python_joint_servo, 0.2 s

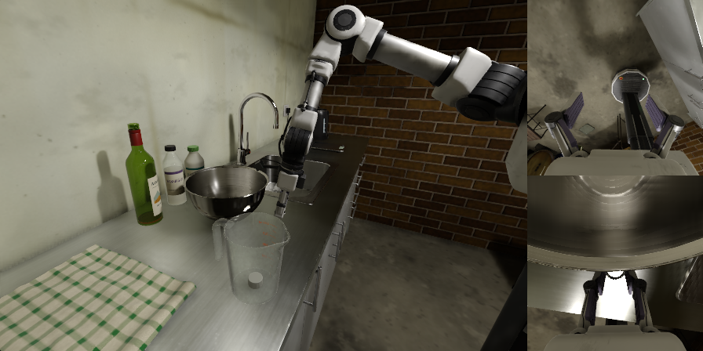R joints 128 43 109 -91 -24 87, 488 -477 45, 14 -10 -98, -59 -80 0, 32. L joints 151 0 93 0 -58 0, 564 247 344, 0 0 -100, 0 -100 0, 96. Torso joints 791. Camera 786 90 409, -36 -86 -37, -92 38 2
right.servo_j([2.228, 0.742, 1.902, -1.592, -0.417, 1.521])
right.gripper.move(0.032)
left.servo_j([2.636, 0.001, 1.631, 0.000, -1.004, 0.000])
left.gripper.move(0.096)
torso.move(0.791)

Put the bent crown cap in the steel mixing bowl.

right.servo_j([2.390, 0.782, 1.947, -1.393, -0.549, 1.318])
right.gripper.move(0.026)
left.servo_j([2.636, 0.001, 1.632, -0.001, -1.003, 0.000])
